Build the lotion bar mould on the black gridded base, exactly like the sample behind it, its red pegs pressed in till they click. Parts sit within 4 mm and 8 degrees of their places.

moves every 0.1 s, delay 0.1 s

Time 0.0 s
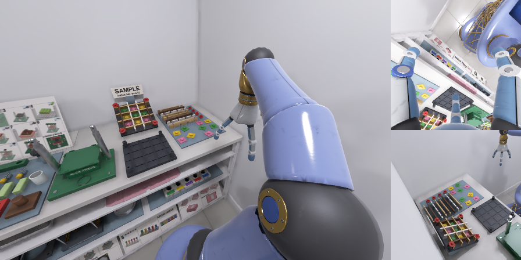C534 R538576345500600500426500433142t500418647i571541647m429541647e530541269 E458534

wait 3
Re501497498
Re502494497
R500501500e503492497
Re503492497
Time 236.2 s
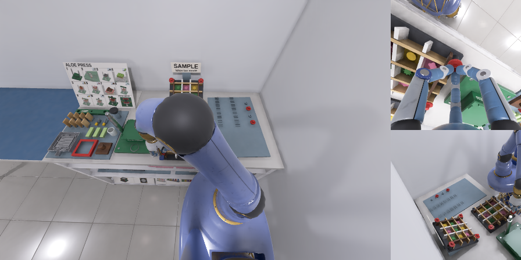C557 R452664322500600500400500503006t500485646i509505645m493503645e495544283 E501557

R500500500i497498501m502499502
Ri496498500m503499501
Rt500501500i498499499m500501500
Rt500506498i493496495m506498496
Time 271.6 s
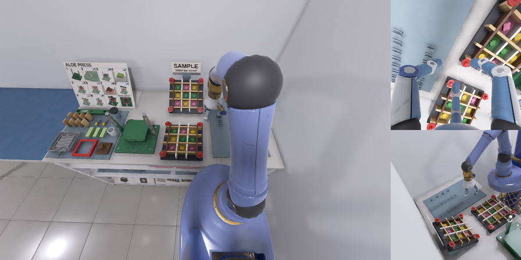C557 R519645369498600501400497503062t500461647i533519646m466520646e523539300 E501557

hold
hold
hold
hold
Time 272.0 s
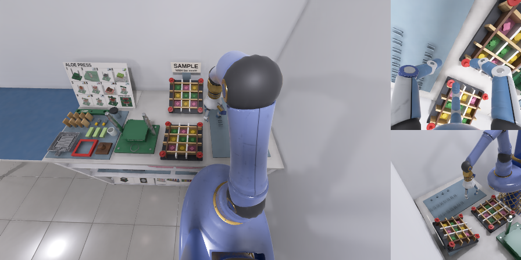C557 R519645369498600501400498503062t500461647i533519646m466520646e523539300 E501557

hold
hold
hold
hold
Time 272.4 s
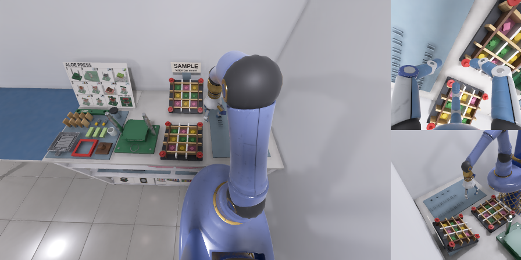C557 R519645369498600501400498503062t500461647i533519646m466520646e523539300 E501557

done
